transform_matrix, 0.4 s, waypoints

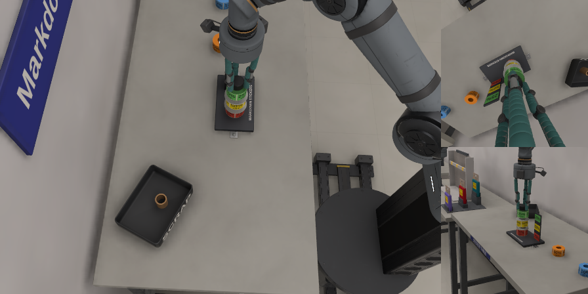R 550 -209 976, 0 0 -100, -27 96 0, 34. Camera 580 433 1902, 1 -44 -90, -100 -5 2
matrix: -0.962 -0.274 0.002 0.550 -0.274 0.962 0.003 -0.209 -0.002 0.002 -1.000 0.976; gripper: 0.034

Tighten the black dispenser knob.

matrix: -0.918 0.397 0.003 0.550 0.397 0.918 0.001 -0.209 -0.003 0.002 -1.000 0.976; gripper: 0.044
